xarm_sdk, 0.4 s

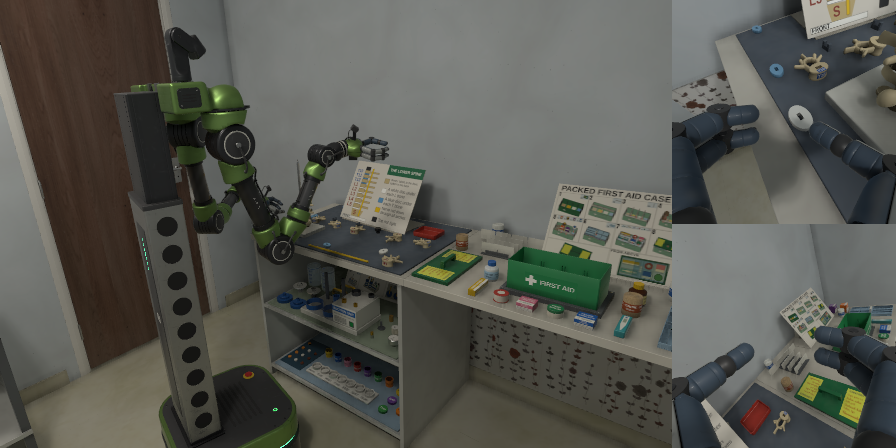R 618 -294 1245, 81 -58 -6, -58 -78 -25, 55, tips 0 -37 135, 12 35 135, -12 36 136. L 531 411 884, 86 -11 -50, -24 -95 -20, 44, tips 0 31 129, 12 -30 131, -12 -30 130. Base. Camera -383 -1523 1507, 50 80 -32, 83 -55 -6
right.set_servo_cartesian([617.5, -294.1, 1244.8, -104.2, -75.0, -111.8])
right.set_gripper_position(371)
right.move_thumb(0.0, -36.6, 134.6)
right.move_index(11.5, 35.3, 135.4)
right.move_middle(-11.5, 35.7, 135.8)
left.set_servo_cartesian([531.5, 411.2, 883.9, -158.4, -57.8, -32.7])
left.set_gripper_position(295)
left.move_thumb(0.0, 31.3, 129.2)
left.move_index(11.5, -29.6, 130.7)
left.move_middle(-11.5, -29.5, 130.4)
base.move(0.0, 0.0, 0.0)

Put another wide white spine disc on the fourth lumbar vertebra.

right.set_servo_cartesian([617.3, -294.9, 1245.4, -103.9, -75.0, -112.3])
right.move_thumb(0.0, -36.6, 134.7)
right.move_index(11.5, 35.1, 135.1)
right.move_middle(-11.5, 35.5, 135.7)
left.set_servo_cartesian([554.4, 390.1, 870.8, -157.2, -59.3, -42.0])
left.set_gripper_position(293)
left.move_thumb(0.0, 30.9, 129.2)
left.move_index(11.5, -29.1, 130.8)
left.move_middle(-11.5, -29.6, 130.3)
